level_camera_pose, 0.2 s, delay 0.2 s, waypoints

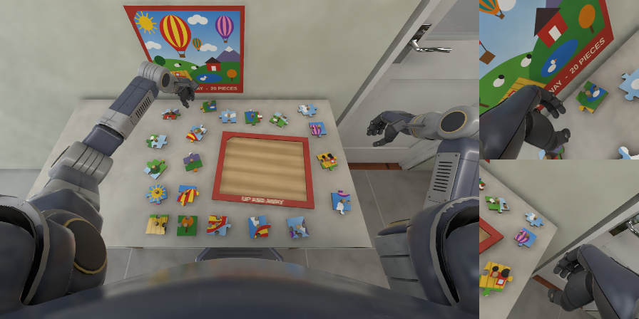R 433 500 344, 0 100 0, 0 0 100, 27, tips 15 26 124, 21 68 126, 4 68 125, -12 69 122, -28 70 109. L -210 570 573, -1 100 0, -18 0 -98, 26, tips 15 -26 124, 24 -67 125, 6 -67 125, -10 -40 66, -22 -39 60. Base. Head 0 62. Camera 635, 0 88 47, 100 0 0
R608625336500600500500500600027t500500500i500500500m500500500r500500500l500500500 L447643393499600500482500402026t500500500i500500500m500500500r500500500l500500500 B500500500 E500500

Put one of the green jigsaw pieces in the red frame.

Rl500502500 L428646390499600500482500402026i500499500r500499500
